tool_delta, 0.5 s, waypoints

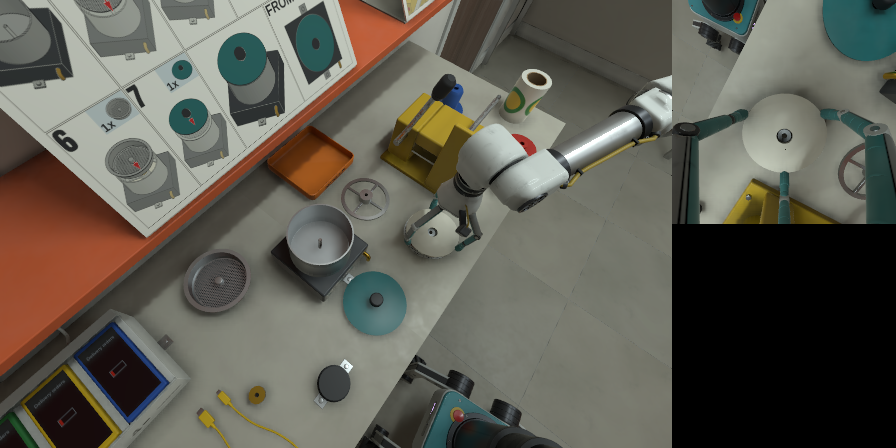R 272 690 333, 0 100 0, -80 0 61, 123, tips 0 -67 199, 59 34 200, -58 35 200. Camera 725, 4 89 45, 100 -5 0

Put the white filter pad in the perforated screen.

R496501502500500500485t500511501i486490501m514492501
